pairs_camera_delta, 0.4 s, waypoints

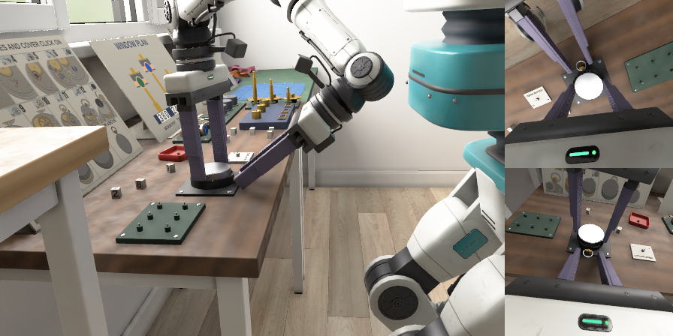R -10 12 791, -74 59 32, 16 -31 94, 42. L -73 -4 796, 10 95 29, -42 31 -85, 69. Base. Camera 272, -6 -95 -31

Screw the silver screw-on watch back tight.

R: position x=+5 y=-6 z=-4 rotation rx=+0.0 ry=+0.1 rz=+0.0 | L: position x=+0 y=-1 z=+0 rotation rx=+0.0 ry=-0.5 rz=-0.1 grip=-9 | base forward=+0 left=+0 turn_left=+0.0
